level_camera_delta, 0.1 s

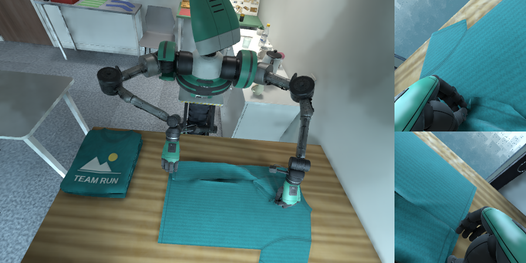R -32 759 427, -1 100 1, -2 1 -100, 39, tips 15 20 124, 21 74 125, 4 74 125, -12 75 122, -27 77 109. L 461 802 297, 2 98 19, 1 -19 98, 0, tips 17 -47 121, 21 -58 126, 4 -54 124, -13 -52 122, -27 -53 109. Base. Camera 829, 8 76 64, 99 -10 0

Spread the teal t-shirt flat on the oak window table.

R500500500500500500501t500500500i500500500m500500500r500500500l500500500 L500502497496500500506t498511503i500500499m500497501r500494500l500494500 B500500500
